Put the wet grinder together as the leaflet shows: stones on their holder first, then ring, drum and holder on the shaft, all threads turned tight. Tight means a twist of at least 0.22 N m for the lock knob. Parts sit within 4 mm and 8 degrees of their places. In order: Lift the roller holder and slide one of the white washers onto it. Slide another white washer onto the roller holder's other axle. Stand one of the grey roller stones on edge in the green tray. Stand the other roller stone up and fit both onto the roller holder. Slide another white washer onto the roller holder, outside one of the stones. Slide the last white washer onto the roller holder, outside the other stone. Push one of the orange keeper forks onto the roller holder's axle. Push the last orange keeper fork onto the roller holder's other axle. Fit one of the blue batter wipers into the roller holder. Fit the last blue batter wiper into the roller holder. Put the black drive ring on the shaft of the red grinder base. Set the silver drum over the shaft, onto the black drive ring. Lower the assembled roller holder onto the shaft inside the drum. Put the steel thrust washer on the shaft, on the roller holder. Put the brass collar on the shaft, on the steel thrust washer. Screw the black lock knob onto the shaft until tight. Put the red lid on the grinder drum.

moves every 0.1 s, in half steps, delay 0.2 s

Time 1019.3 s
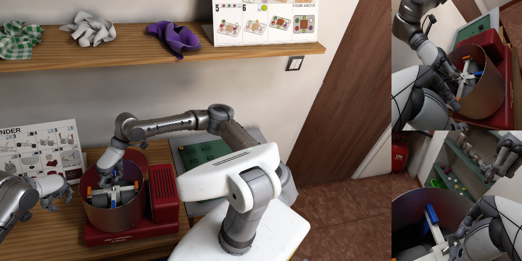C542 R441713407500600493438494422005t518538622i518571624m507547573r489545564e540667452 L411693371493600506437500422010t515468634i516430636m507454580r489457571e390663266

R502506499
hold
R504502501
hold
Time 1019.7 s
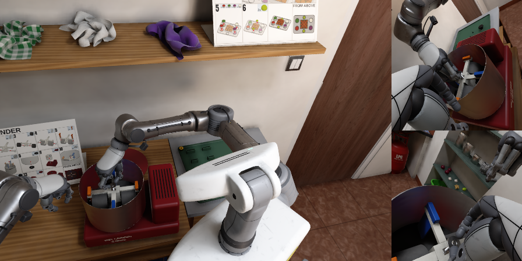C542 R441714407500600493438494422005t518538622i518571624m507547573r489545564e540668452 L411693371493600506437500422010t515468634i516430636m507454580r489457571e390663266

hold
R502498499
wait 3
R502502499
R502506500498500500500
R502514500497500497500
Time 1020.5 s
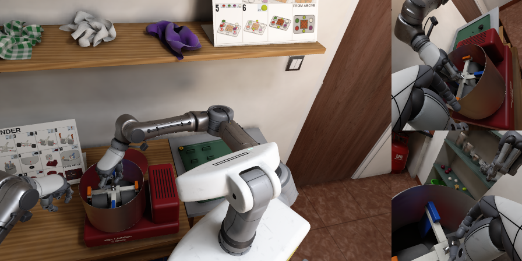C542 R441714407500600493438494422005t518538622i518571624m507547573r489545564e540668452 L411693371493600506437500422010t515468634i516430636m507454580r489457571e390663266

R502518500495500497500
R502518500495500497500
R502516500497500497500t501503500r500500501
R504510501t500501500i500499500
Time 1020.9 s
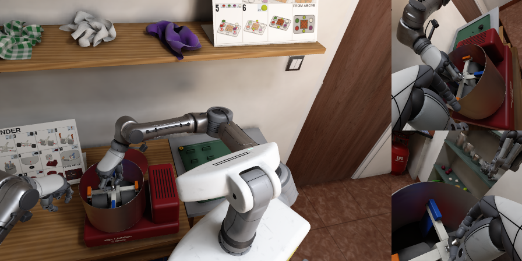C542 R441718407502599490438493422005t518538622i518571624m507547573r489545564e539670451 L411693371493600506437500422010t515468634i516430636m507454580r489457571e390663266

R504504499t500499500i500501500r500500499
Rr500500499
Rt500498500i500502500
Rt499494500i500503500m500500503r500499503
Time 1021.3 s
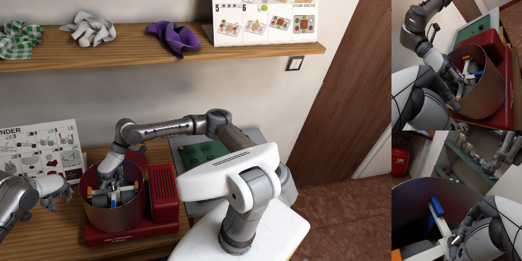C542 R441720407503599489438493422005t518538623i518572624m507547573r489545564e539671451 L411693371493600506437500422010t515468634i516430636m507454580r489457571e390663266

Rt498490500i499506500m500500505r500499505
Rt498489499i499507499m500500505r500499506
Ri499505499m500500504
Ri500501500
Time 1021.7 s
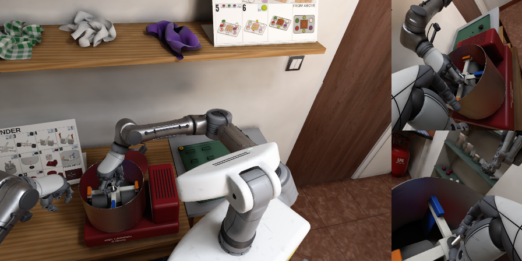C542 R441720407503599489438493422017t516529622i517577624m507547578r489544569e539671451 L411693371493600506437500422010t515468634i516430636m507454580r489457571e390663266

Ri500498500r500500501
R502490499
R504478499
R506456501500504500500i500499500
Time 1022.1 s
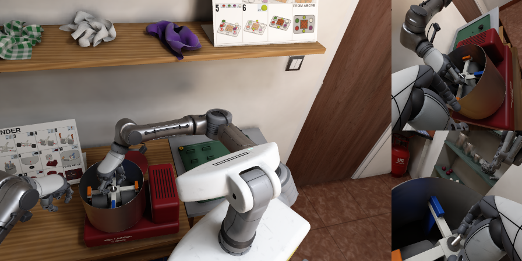C542 R441719407503599489438493422021t516525622i517578624m507547580r489543571e539671451 L411693371493600506437500422010t515468634i516430636m507454580r489457571e390663266

R507440504500510500500
R513432514502520500500e521456516
R520432526502528500500
R532442543502536500500
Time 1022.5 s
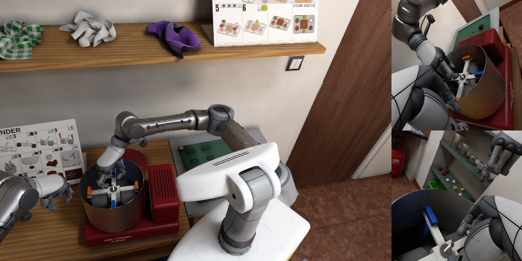C542 R442706409502599490430494429021t516525622i517577624m507547580r489543571e542664453 L411693371493600506437500422010t515468634i516430636m507454580r489457571e390663266

R541460556502540500500
R549476568502544500500
R553490575502546500500
R558502581502548499500
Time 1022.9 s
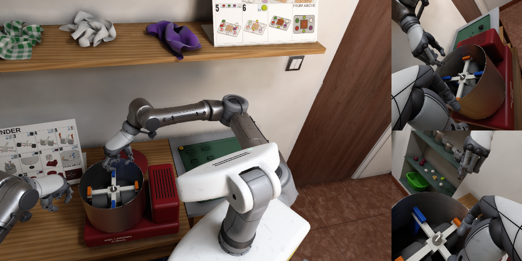C542 R450699420499600491413495450021t516525622i517577624m507547580r489543571e557658457 L411693371493600506437500422010t515468634i516430636m507454580r489457571e390663266

R559510585502548499500
R559520585502546499500
R559526585502546499500
R560530588502546499500
